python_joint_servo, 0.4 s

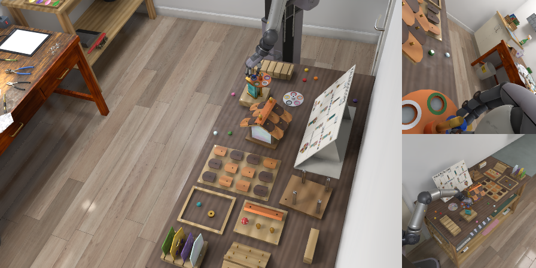R joints 154 25 -51 89 -39 -37 79, 313 -617 163, 0 0 -100, -26 -97 0, 14, tips 13 25 104, 20 51 105, 5 52 106, -8 36 47. Torso joints 737. Base. Camera 1417 -1561 1527, -56 30 -77, 61 78 -13
arm.servo_j([2.689, 0.440, -0.898, 1.561, -0.676, -0.644, 1.373])
arm.gripper.move(0.014)
arm.move_thumb(0.013, 0.025, 0.104)
arm.move_index(0.020, 0.051, 0.105)
arm.move_middle(0.005, 0.052, 0.106)
arm.move_ring(-0.008, 0.036, 0.047)
torso.move(0.737)
base.move(0.000, 0.000, 0.000)

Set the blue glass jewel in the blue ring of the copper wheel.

arm.servo_j([2.679, 0.445, -0.898, 1.562, -0.677, -0.633, 1.380])
arm.gripper.move(0.000)
arm.move_thumb(0.013, 0.034, 0.102)
arm.move_index(0.019, 0.046, 0.103)
arm.move_middle(0.005, 0.047, 0.103)
arm.move_ring(-0.008, 0.035, 0.048)
